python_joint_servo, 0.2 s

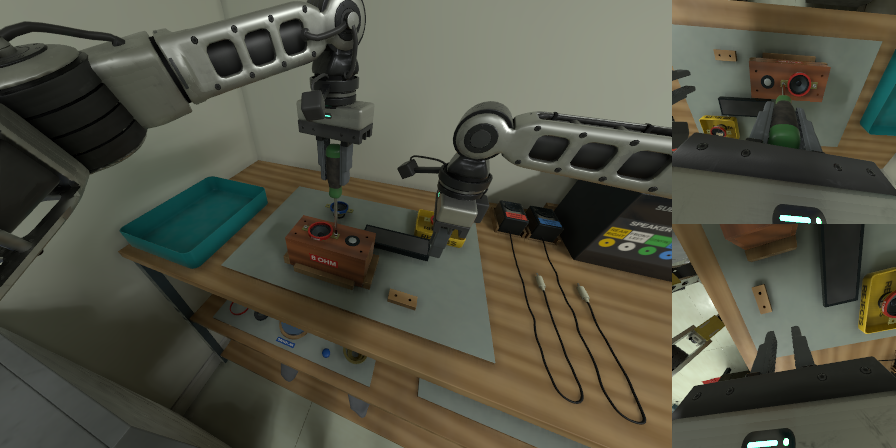R joints 97 47 -93 107 96 -91 -9, 424 -186 993, -1 0 -100, 93 -36 -1, 22. L joints 105 7 -85 65 -79 102 -150, 497 6 1101, 0 0 -100, 50 87 0, 29. Torso joints 413. Base. Head 0 40. Camera 124 1 1296, 77 1 -64, 1 -100 0
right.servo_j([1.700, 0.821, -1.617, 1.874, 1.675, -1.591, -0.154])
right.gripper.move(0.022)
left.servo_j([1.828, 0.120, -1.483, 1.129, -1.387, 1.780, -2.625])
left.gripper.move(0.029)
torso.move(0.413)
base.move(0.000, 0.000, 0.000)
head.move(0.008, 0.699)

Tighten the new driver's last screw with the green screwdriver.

right.servo_j([1.701, 0.822, -1.617, 1.875, 1.676, -1.592, -0.154])
left.servo_j([1.833, 0.117, -1.482, 1.119, -1.379, 1.788, -2.598])
left.gripper.move(0.000)
